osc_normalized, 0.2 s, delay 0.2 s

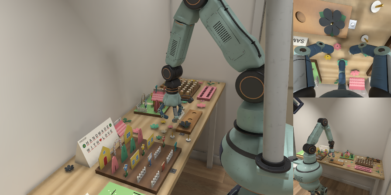R 340 -107 62, 0 -1 -100, 37 93 0, 41, tips 0 -30 132, 24 14 132, -24 14 132. Base. Camera -28 827 616, 44 -81 -39, -89 -46 -5

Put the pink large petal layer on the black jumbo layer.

[0.236, 0.134, -0.011, 0.013, -0.001, 0.145, 0.39, 0.000, 0.000, 0.000, 0.000, 0.000, 0.000, 0.000, 0.000, 0.000, 0.000, 0.000, 0.000]
